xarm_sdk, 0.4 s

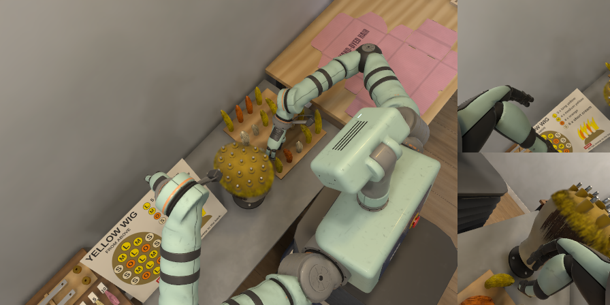R 390 -78 151, -1 4 -100, -2 100 4, 27, tips 13 19 104, 20 60 106, 5 59 105. L 419 275 540, 0 0 -100, -100 0 0, 81, tips 13 10 103, 18 -89 104, 3 -90 105. Base. Camera 93 340 1302, 34 -26 -91, -78 -61 -12
right.set_servo_cartesian([390.2, -77.9, 151.2, 177.7, -0.4, -179.1])
right.set_gripper_position(287)
right.move_thumb(12.7, 19.4, 104.3)
right.move_index(20.2, 59.6, 105.6)
right.move_middle(4.9, 59.0, 105.1)
left.set_servo_cartesian([419.2, 274.8, 540.0, 180.0, 0.0, -90.0])
left.set_gripper_position(850)
left.move_thumb(12.7, 10.3, 103.3)
left.move_index(17.8, -89.0, 104.3)
left.move_middle(3.4, -89.5, 105.2)
base.move(0.0, 0.0, 0.0)

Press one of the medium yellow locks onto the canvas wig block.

right.set_servo_cartesian([390.3, -77.7, 142.0, 177.8, -0.2, -179.1])
right.move_thumb(13.0, 19.6, 104.5)
right.move_middle(4.9, 58.5, 104.4)
left.set_servo_cartesian([419.1, 274.9, 539.9, 180.0, 0.0, -90.0])
